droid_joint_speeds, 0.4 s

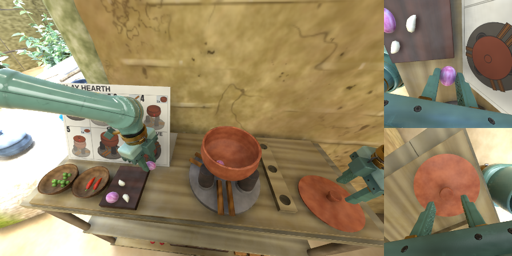R joints 119 87 -109 121 -124 106 -74, 398 -413 903, 1 1 -100, -96 26 -1, 48. L joints 129 40 -129 117 124 -69 155, 449 176 882, -3 -10 -99, 95 -32 0, 29. Torso joints 239. Base. Head 5 41. Camera 193 7 1281, 75 6 -66, 8 -100 0

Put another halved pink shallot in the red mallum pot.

[0.00, 0.00, 0.00, 0.00, 0.00, 0.00, 0.00, 0.57, 0.23, -0.59, 0.36, -0.38, 0.68, -0.40, -0.12, 0.78, 0.000, 0.000, 0.000, 0.000, 0.00, 0.00]
